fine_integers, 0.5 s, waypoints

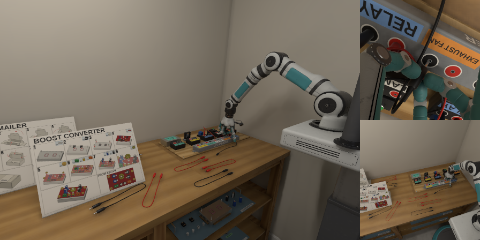R 696 -88 60, 17 -11 -98, 50 86 -1, 10, tips 0 -12 132, 101 -33 138, 7 10 132, -8 11 132, -101 -33 138. Base. Camera -198 1065 570, 75 -59 -28, -61 -79 4
69629,-8802,6030,7643,28429,-963,974,0,-1219,13199,10148,-3323,13806,750,1016,13201,-791,1130,13233,-10144,-3277,13822,0,0,0

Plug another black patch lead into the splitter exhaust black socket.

69103,-8379,5809,7664,28445,-846,673,0,-1062,13084,10141,-3319,13813,741,995,13176,-728,966,13119,-10181,-3277,13809,-1,3,-1
